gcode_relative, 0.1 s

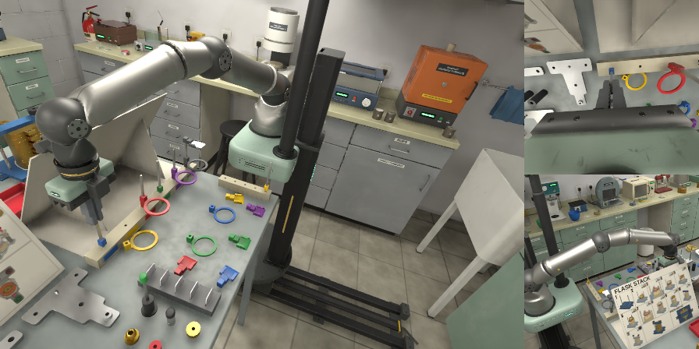R 224 684 127, 0 0 -100, 0 -100 0, 4. Base. Camera -189 986 591, 18 -79 -58, -94 -32 14

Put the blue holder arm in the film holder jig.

G91 G1 X0.0 Y-0.2 Z-0.5 A0.0 B0.0 C0.0 S18.2
